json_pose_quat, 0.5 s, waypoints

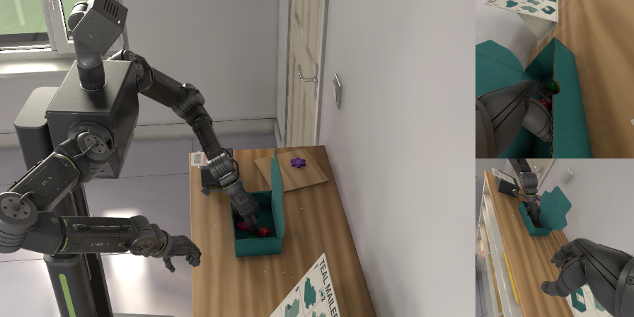R 298 -300 217, 4 4 -100, 74 67 5, 36, tips 13 15 104, 17 64 105, 4 63 105, -11 64 102, -23 66 92. L 437 71 16, 16 14 -98, -63 77 0, 69, tips 13 1 104, 20 -83 105, 5 -79 105, -8 -34 55, -18 -33 50. Base. Camera 548 -1411 1397, -7 79 -60, 100 8 -2
{"right": {"position": [0.298, -0.300, 0.217], "rotation": [0.010, 0.407, 0.913, 0.025], "gripper": 0.036, "thumb": [0.013, 0.015, 0.104], "index": [0.017, 0.064, 0.105], "middle": [0.004, 0.063, 0.105], "ring": [-0.011, 0.064, 0.102], "little": [-0.023, 0.066, 0.092]}, "left": {"position": [0.437, 0.071, 0.016], "rotation": [0.098, -0.335, 0.936, 0.037], "gripper": 0.069, "thumb": [0.013, 0.001, 0.104], "index": [0.020, -0.083, 0.105], "middle": [0.005, -0.079, 0.105], "ring": [-0.008, -0.034, 0.055], "little": [-0.018, -0.033, 0.050]}, "base": [0.000, 0.000, 0.000]}

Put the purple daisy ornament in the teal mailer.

{"right": {"rotation": [0.010, 0.407, 0.913, 0.024], "gripper": 0.037, "thumb": [0.012, 0.014, 0.105], "index": [0.017, 0.063, 0.105], "ring": [-0.011, 0.063, 0.102]}, "left": {"position": [0.440, 0.094, 0.092], "gripper": 0.067, "thumb": [0.013, 0.000, 0.104], "index": [0.020, -0.079, 0.105], "little": [-0.017, -0.033, 0.050]}}
